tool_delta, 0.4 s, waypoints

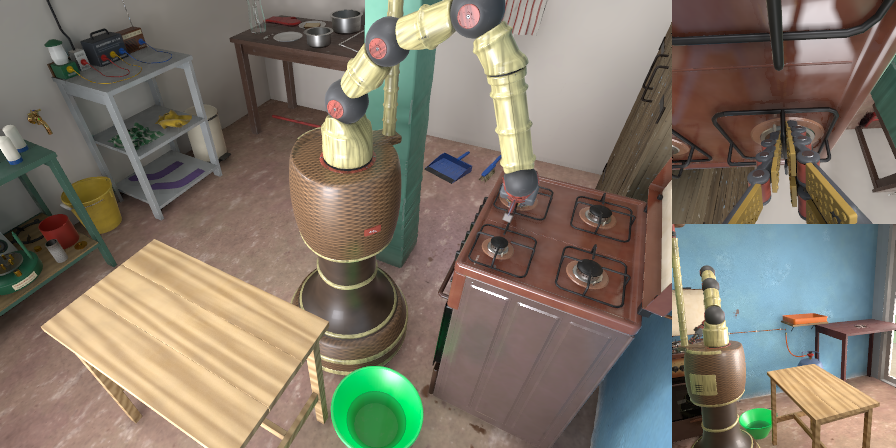R 534 820 1015, 35 72 59, -86 -1 51, 5. Base. Camera 1658, -3 66 75, 100 4 0

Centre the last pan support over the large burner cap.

R504503503500500500495 B500500500
